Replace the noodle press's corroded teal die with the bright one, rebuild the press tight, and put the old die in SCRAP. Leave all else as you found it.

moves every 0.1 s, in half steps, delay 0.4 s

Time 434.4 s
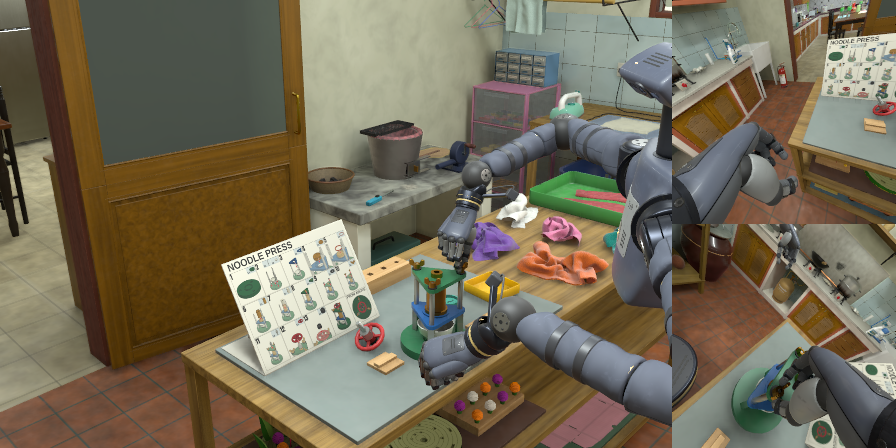C522 R569686650501600500438501422009t514529624i516564625m507544574r491540566l479539560e646622714 L541684530504591542600500491015t515474624i515432625m507457574r490460566l478461559e618645448

R499500501500558500500i500498499e481526493
R499498501501538501500t505502500i500497499
hold
R500498503500504500500
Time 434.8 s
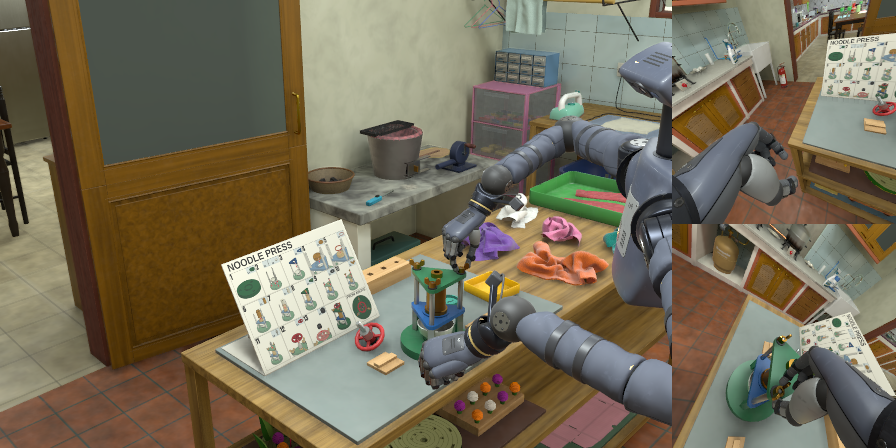C522 R569686650501600500407501463009t513530624i515564626m507544574r491540566l479539560e649625714 L541684530504591542600500491015t515474624i515432625m507457574r490460566l478461559e618645448

Rt507503499
R500500503500502500500
R499500501500522500500t507504499
R500498500500548500500t507504499
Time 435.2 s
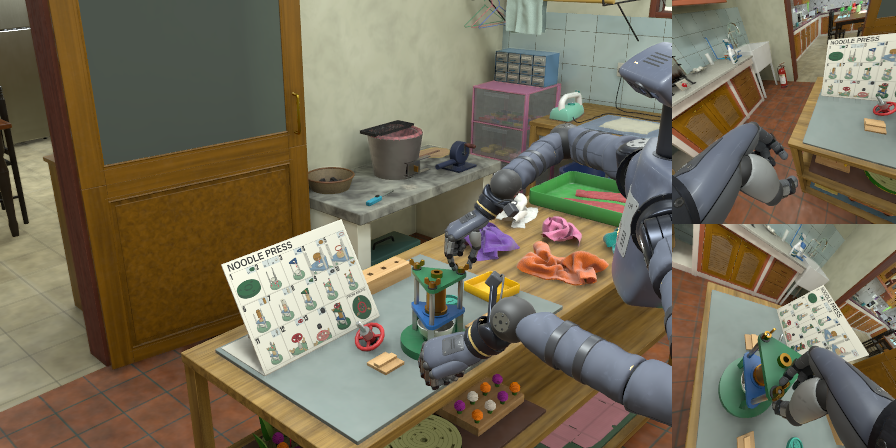C522 R569686650500600500400500490010t512529625i516564625m507544574r491540566l479539560e646629714 L541684530504591542600500491015t515474624i515432625m507457574r490460566l478461559e618645448

R500498500501540501500
R500498500501516501500i499497500
R501498501500504500500t508505500
Rt509506499
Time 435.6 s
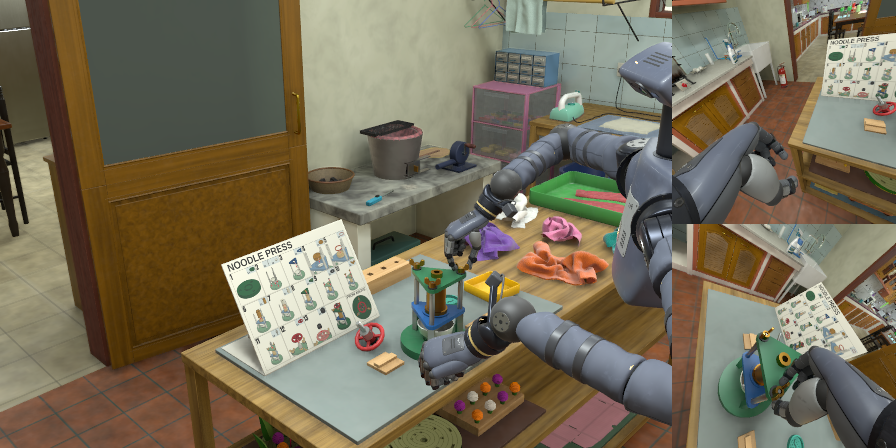C522 R569686650500600500400500497010t514529624i516564625m507544574r491540566l479539560e645629713 L541684530504591542600500491015t515474624i515432625m507457574r490460566l478461559e618645448

R501498501500500500500t509504499i498500499
R501500501500470500500t510502499i498502499
R501500501500432497500t510501499i498503499e540474512
R501488501500432500500i498504499
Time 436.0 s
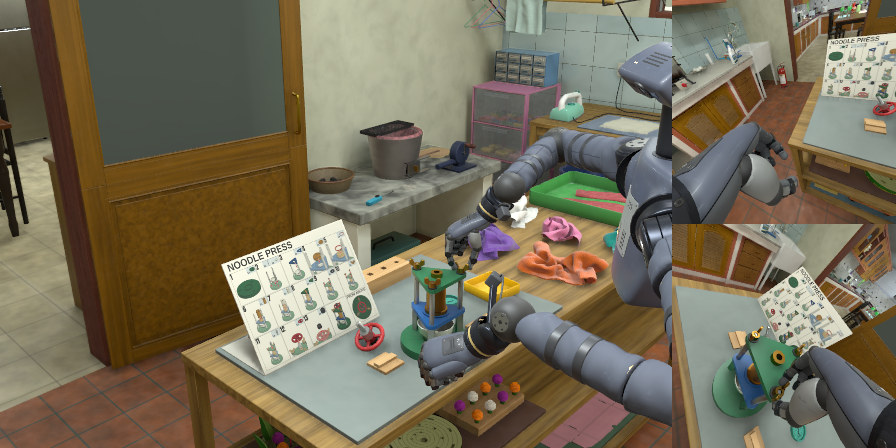C522 R569686650500600500401500515010t513528624i516563626m507544574r491540566l479539560e641631712 L541684530504591542600500491015t515474624i515432625m507457574r490460566l478461559e618645448

R500470500499466501500t505499500
R483466496499496501500t501499500i500501500
R448472493500514500500t497498501
R413484492502526496500t493498501i500500501e412494476
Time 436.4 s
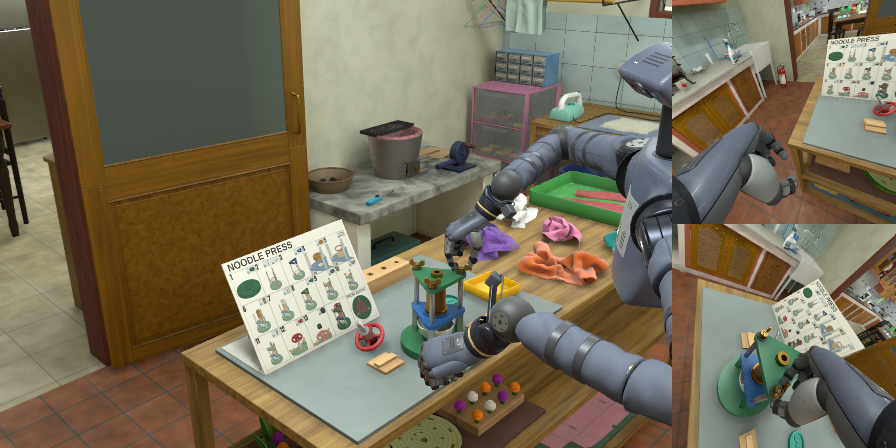C522 R569687650501600501401501489010t518529624i515565625m507544574r491540566l479539560e646628714 L541684530504591542600500491015t515474624i515432625m507457574r490460566l478461559e618645448

R387496490500538494500e386494459
R377506488500546494500t496499500
R379514487500552494500
R382522487500554494500
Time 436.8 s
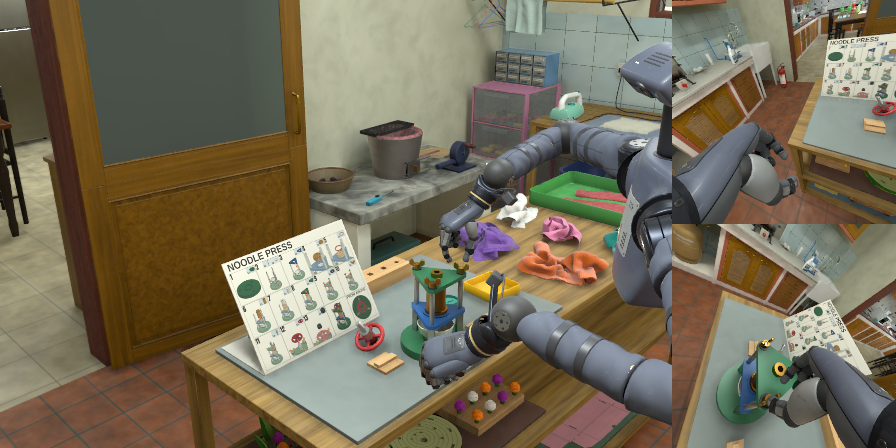C522 R564680650500600500402500479013t522528624i515567625m507544574r491540566l479539560e644626713 L541684530504591542600500491015t515474624i515432625m507457574r490460566l478461559e618645448

R382530487500554494500e395514412
R387546490499554496500e404518404
R396562491499552496500
R418576492499546496500
